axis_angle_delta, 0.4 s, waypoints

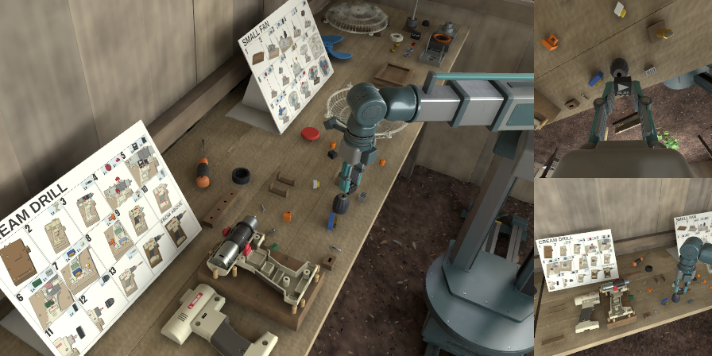R 432 -478 95, -1 0 -100, -92 39 1, 27. Base. Camera 1345 -275 920, -67 -31 -67, -46 89 5

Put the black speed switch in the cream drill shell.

position: 17.7 -5.7 1.6; rotation: 0.00 -0.05 1.00 13.7; gripper: 0.0
base: 0.0 0.0 0.0
